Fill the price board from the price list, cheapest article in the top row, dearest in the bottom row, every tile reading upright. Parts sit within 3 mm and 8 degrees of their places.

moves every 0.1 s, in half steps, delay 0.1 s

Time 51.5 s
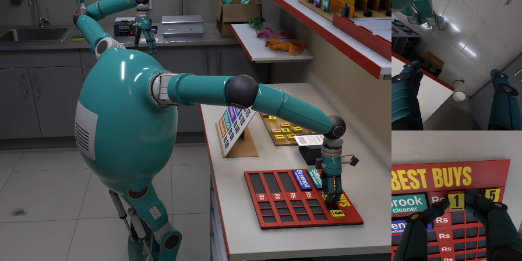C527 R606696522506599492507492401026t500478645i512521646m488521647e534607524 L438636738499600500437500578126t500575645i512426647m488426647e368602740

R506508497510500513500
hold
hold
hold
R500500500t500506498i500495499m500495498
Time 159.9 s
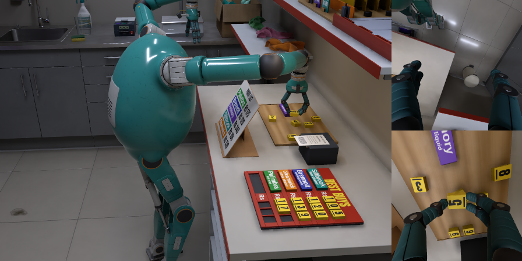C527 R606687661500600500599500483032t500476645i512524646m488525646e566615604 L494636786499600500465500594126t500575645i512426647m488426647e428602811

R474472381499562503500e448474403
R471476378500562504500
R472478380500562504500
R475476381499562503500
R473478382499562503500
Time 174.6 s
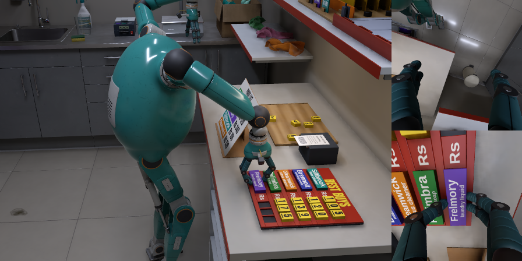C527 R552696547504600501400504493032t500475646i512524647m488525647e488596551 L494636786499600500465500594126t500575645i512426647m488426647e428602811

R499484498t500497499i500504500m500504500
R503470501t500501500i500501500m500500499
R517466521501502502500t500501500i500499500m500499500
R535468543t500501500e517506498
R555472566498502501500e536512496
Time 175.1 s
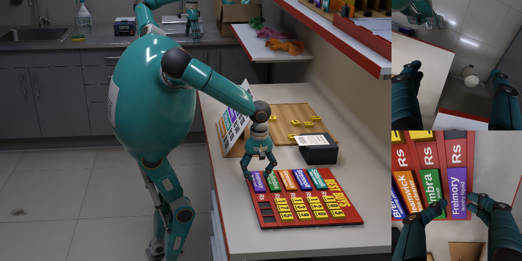C527 R553691549504600501400504493036t500474646i512527647m488527646e487595552 L494636786499600500465500594126t500575645i512426647m488426647e428602811

R568474583498504501500t500499500
R569476593501506502500
R566480601501506502500
R562480603500504500500
R559480605500504500500
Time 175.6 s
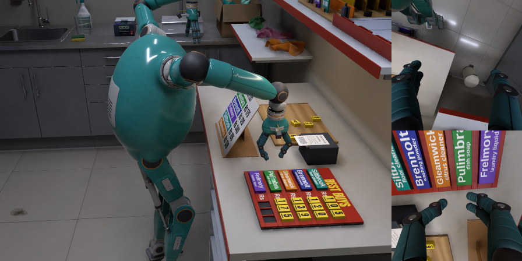C527 R571685571502600501400502497035t500473646i512526647m488526647e503599551 L494636786499600500465500594126t500575645i512426647m488426647e428603811

R551480608500504500500
R547482613500504500500
R539488615501506502500
R534496615
R527506618500504500500e588524548
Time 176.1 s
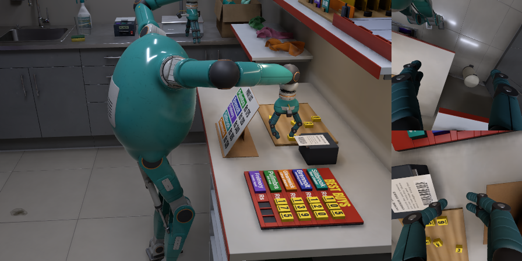C527 R584680601502600500400502502035t500473646i512526647m488526647e526606557 L494636786499600500465500594126t500575645i512426647m488426647e428603811

R522514621500506500500
R516516622500506500500
R508518621501504502500
R502516622501504502500
R497516620500504500500
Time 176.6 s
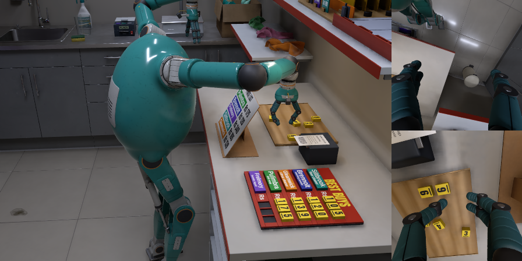C527 R590683634501600500400501506035t500473646i512526647m488526647e549614573 L494636786499600500465500594126t500575645i512426647m488426647e428602811

R491516621502504499500e558516585
R486518616500504500500
R484520599500504500500
R485522579500504500500
R490520552
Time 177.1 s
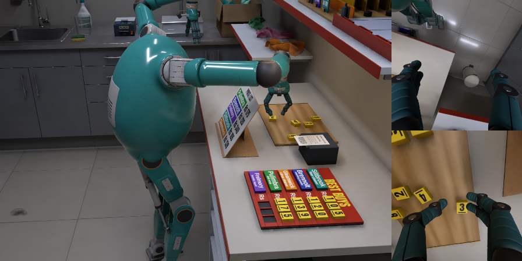C527 R588688665500600499400500510035t500473646i512526647m488526647e564620596 L494636787499600500465500594126t500575645i512426647m488426647e428603811

R493518530503502501500
R495510513
R499504503
hold
hold
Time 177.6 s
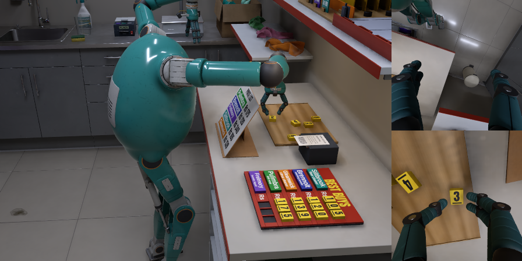C527 R586692673500600500401500512035t500473646i512526647m488526647e567622602 L494636786499600500465500594126t500575645i512426647m488426647e428603811

R501510502
R499522503
R498526501
R500522500t500504500i500496500m500496500
R500516500t500505500i500495500m500495500
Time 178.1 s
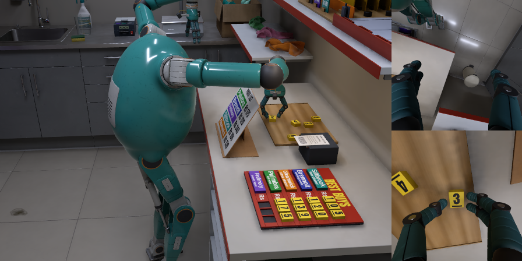C527 R586696674500600500401500512035t500473646i512526647m488526647e567624603 L494636786499600500465500594126t500575645i512426647m488426647e428603811

R500510500t500505500i500495500m500495500
Rt500505500i500495500m500495500
Rt500501500i500499500m500499500
Rt500505498i500497499m500497499
Rt500508497i500495498m500495498
Rt500509497i500494498m500494498
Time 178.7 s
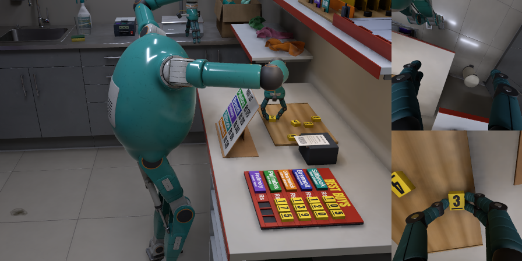C527 R586698674500600500401500512026t500478645i512521647m488521647e567625603 L494636786499600500465500594126t500575645i512426647m488426647e428603811

Rt500509497i500493498m500493498
R500496500
R500480500
R502464495499498498500
R505456475500490500500
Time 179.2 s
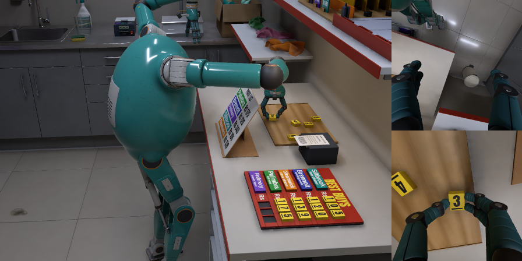C527 R586695673500600500401500512025t500479645i512521646m488521646e567625603 L494636786499600500465500594126t500575645i512426647m488426647e428603811

R509458451498480501500
R516464419498472501500
R517468395498468501500e461470421
R517472382498464501500
R512476380497462504500
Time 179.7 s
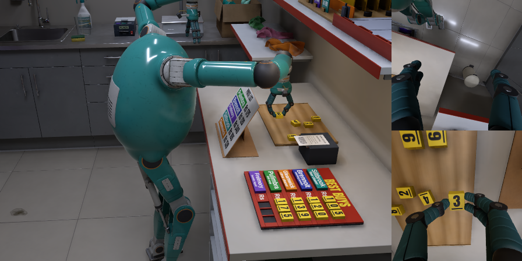C527 R589685654500600499401500489025t500479645i512521647m488521646e561618589 L494636786499600500465500594126t500575645i512426647m488426647e428603811

R509480379496462502500
R507478378496462502500
R500478377496462502500
R496478379498462501500
R493482378496462500500
